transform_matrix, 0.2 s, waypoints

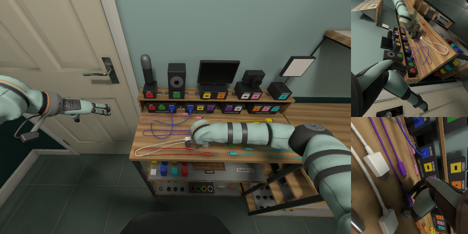R 505 -157 820, 1 -43 -90, 100 2 1, 6, tips 14 26 91, 15 52 91, 5 36 62. L 443 288 1025, 40 17 -90, -37 93 0, 81, tips 13 10 103, 18 -89 104, 3 -90 105. Base. Head 0 41. Camera 143 1 1364, 66 0 -75, 0 -100 0
right matrix: -0.016 1.000 0.014 0.505 0.901 0.020 -0.433 -0.157 -0.433 0.006 -0.901 0.820; gripper: 0.006; thumb: 0.014 0.026 0.091; index: 0.015 0.052 0.091; middle: 0.005 0.036 0.062
left matrix: -0.836 -0.371 0.405 0.443 -0.332 0.929 0.166 0.288 -0.437 0.004 -0.899 1.025; gripper: 0.081; thumb: 0.013 0.010 0.103; index: 0.018 -0.089 0.104; middle: 0.003 -0.090 0.105
base: 0.000 0.000 0.000
head: 0.000 0.721

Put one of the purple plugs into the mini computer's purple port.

right matrix: -0.017 1.000 0.012 0.504 0.901 0.021 -0.434 -0.158 -0.434 0.003 -0.901 0.819; gripper: 0.000; thumb: 0.015 0.030 0.087; index: 0.016 0.047 0.088; middle: 0.005 0.036 0.059
left matrix: -0.836 -0.371 0.404 0.443 -0.332 0.929 0.166 0.288 -0.437 0.005 -0.900 1.025
